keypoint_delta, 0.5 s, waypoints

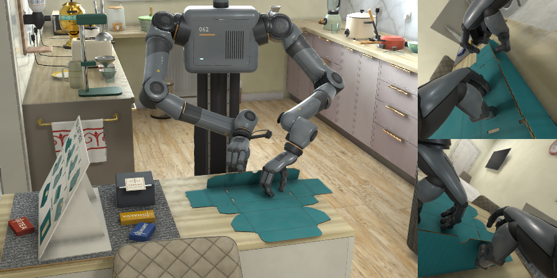R 103 745 1704, -11 91 -41, -25 -42 -87, 27, tips 22 17 107, 27 77 109, 6 44 75, -13 40 67. L 221 787 1673, 2 100 -6, 91 0 41, 36, tips 17 -20 124, 26 -74 125, 6 -73 124, -15 -73 121. Base. Camera 1686, 0 34 94, 100 0 0

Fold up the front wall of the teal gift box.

R493526475495497484494485480t495499500i500500500m500500500r500500500 L499515500509499505499502501t498500500i501489501m500501500r500500500 B500500500
